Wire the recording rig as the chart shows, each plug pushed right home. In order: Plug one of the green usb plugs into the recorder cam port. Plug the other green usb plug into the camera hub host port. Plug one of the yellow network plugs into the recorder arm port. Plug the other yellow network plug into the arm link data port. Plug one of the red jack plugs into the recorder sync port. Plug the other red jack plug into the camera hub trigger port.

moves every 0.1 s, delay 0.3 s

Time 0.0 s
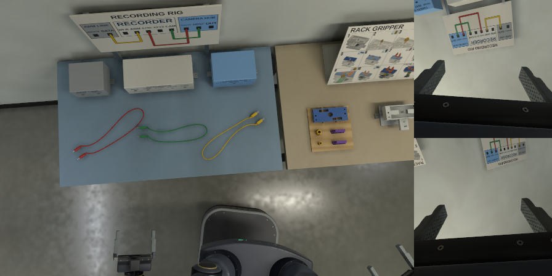C584 R638749185449507585415486450110e609716092 L438775200501507600404473503110e472703156

hold
B501503501
B505510504
B511520508
B516530512
B520538516
B524545519
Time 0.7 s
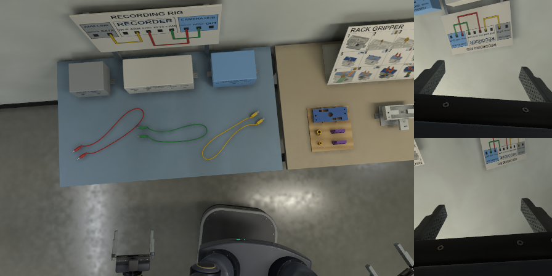C584 R637749186448507585415486449110e608716093 L436775200501507600404473502110e470703157

B527552521
B529556523
B529557524
B529558524
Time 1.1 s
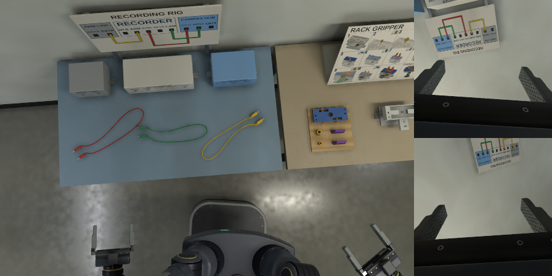C584 R615749203444507582418486445110e595716106 L415775206495507600404473497110e454703164

B529557523
B528553522
B525547519
B521541516
